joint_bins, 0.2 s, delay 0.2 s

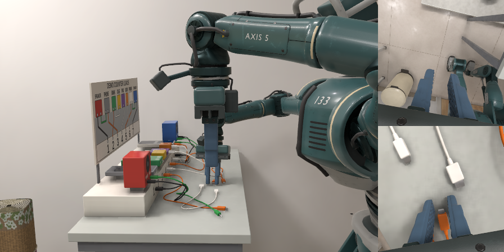R joints 80 78 -88 115 93 -76 -43, 391 -320 14, 4 20 -98, 98 -19 0, 20. L joints -24 116 47 111 120 -99 39, 364 330 242, 0 0 -100, 0 -100 0, 22. Torso joints 368. Base. Camera 336 993 392, 10 -99 -14, -100 -9 -3

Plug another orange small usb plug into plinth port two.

127 132 129 126 129 128 124 46 128 128 128 128 128 128 128 50 128 128 128 128
